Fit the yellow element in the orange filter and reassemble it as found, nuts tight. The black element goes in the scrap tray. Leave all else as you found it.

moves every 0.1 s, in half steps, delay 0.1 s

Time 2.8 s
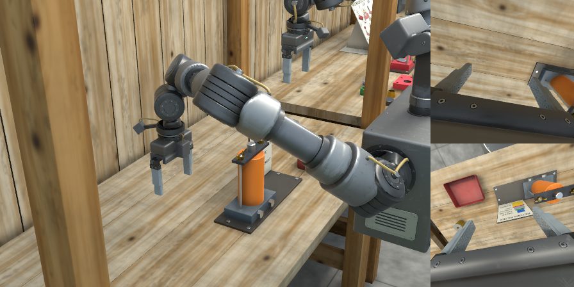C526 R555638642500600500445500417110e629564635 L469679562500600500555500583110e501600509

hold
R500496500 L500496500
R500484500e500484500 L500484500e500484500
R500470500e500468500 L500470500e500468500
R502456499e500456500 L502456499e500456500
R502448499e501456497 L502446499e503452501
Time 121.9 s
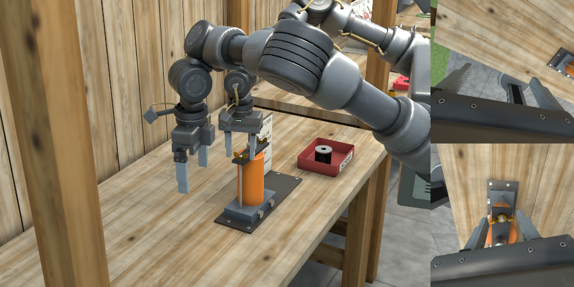C526 R513678595500600500403500526054e560584631 L484649514500600500532500595110e529571471

hold
hold
hold
hold
hold
R501500502500508500500
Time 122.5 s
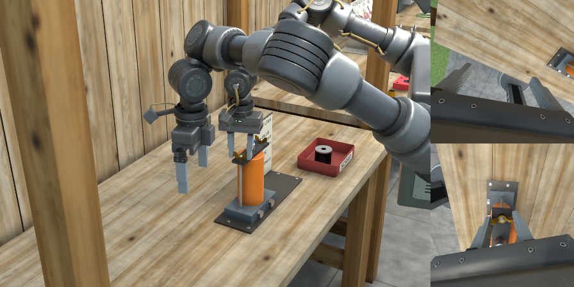C526 R513679595500600500403500526039e560584631 L484649514500600500532500595110e529571471

R501500502500546500500
R501500502500588500500
R501500502500608500500
R501500502500606500500e494518511
R501500502497570499500
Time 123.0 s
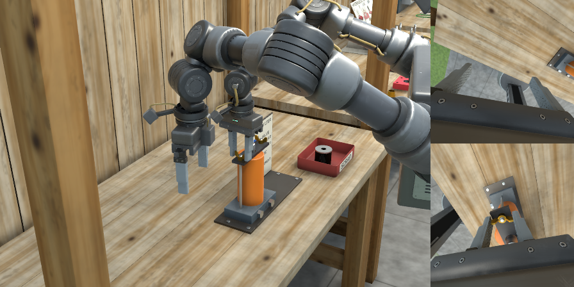C526 R513679595500600500436499577039e559589633 L484649514500600500532500595110e529571471

R500498500500528500500
R498498501500508500500
hold
hold
R498498501500500500516
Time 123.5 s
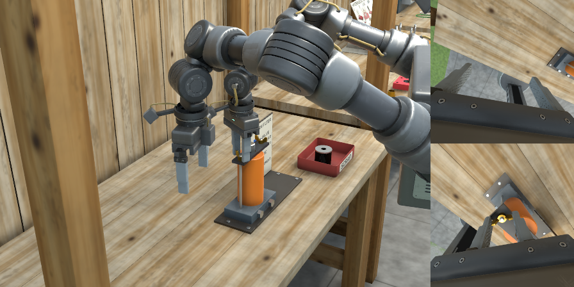C526 R513679595500600500453500588038e558589634 L484649514500600500532500595110e529571471

hold
hold
hold
R502488499
R502464499
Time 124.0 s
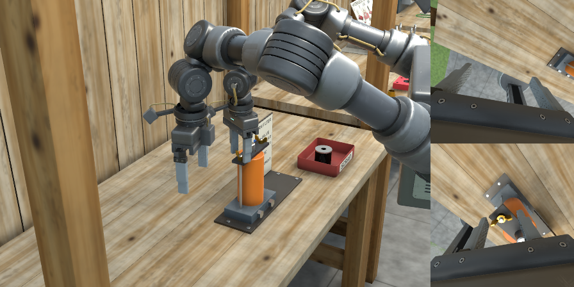C526 R513678595500600500453500588054e559589633 L484649514500600500532500595110e529571471

R506446498500500500540
R513440494500500500540
R525442487500500500540
R538444477500500500540
R556440469500500500540
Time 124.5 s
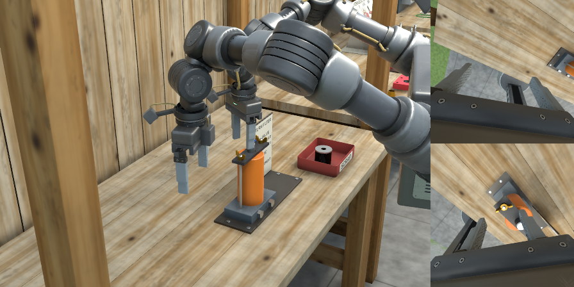C526 R516665593500600500453500588077e563579633 L484649514500600500532500595110e529571471

R570432461e541434495
R568434462e544434490
R556448469
R535466480
hold
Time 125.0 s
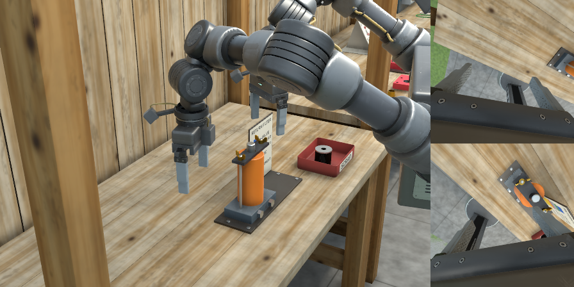C526 R532649584499600500453499588110e572567632 L485649514500600500532500595110e529571471

hold
R500502500
R502500499
hold
hold
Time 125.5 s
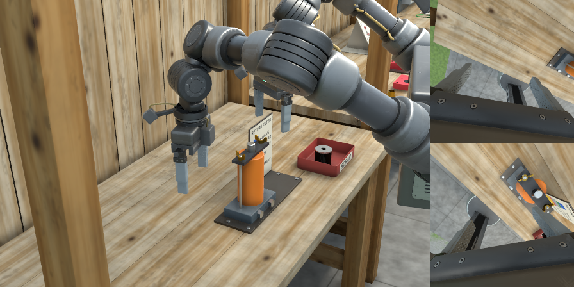C526 R532649584500600500453500588110e572566632 L484649514500600500532500595110e529571471

hold
hold
hold
hold
hold
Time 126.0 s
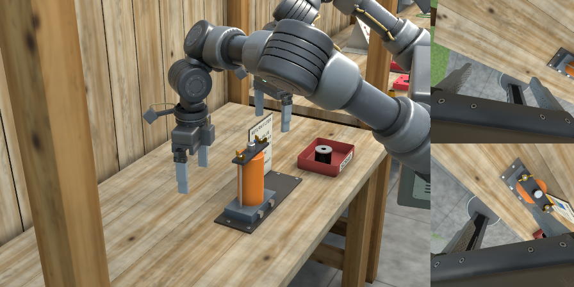C526 R532649584500600500453500588110e572566632 L484649514500600500532500595110e529571471

hold
hold
hold
hold
hold
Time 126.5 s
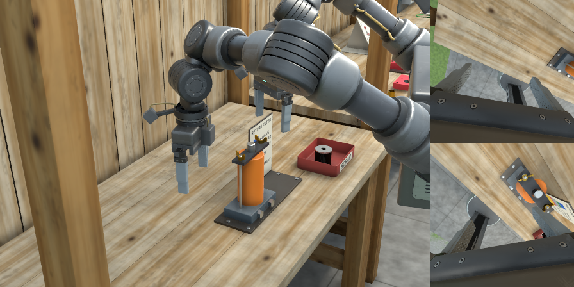C526 R532649584500600500453500588110e572566632 L484649514500600500532500595110e529571471

hold
hold
hold
hold
hold
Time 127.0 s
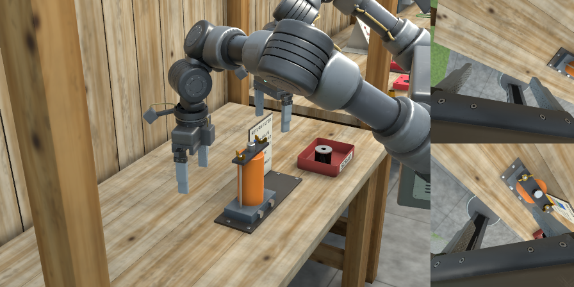C526 R532649584500600500453500588110e572566632 L484649514500600500532500595110e529571471

done
